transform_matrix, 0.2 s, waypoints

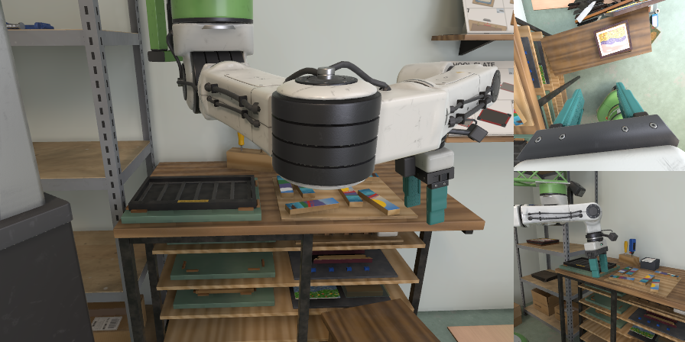R 472 -364 1047, 13 -11 -99, -73 -68 -2, 60. Base. Camera -200 -433 1335, 79 51 -34, 54 -84 0
matrix: 0.667 -0.734 0.126 0.472 -0.725 -0.679 -0.113 -0.364 0.168 -0.015 -0.986 1.047; gripper: 0.060
base: 0.000 0.000 0.000

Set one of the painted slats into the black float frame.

matrix: 0.811 -0.555 0.184 0.523 -0.541 -0.832 -0.122 -0.345 0.221 0.000 -0.975 1.037
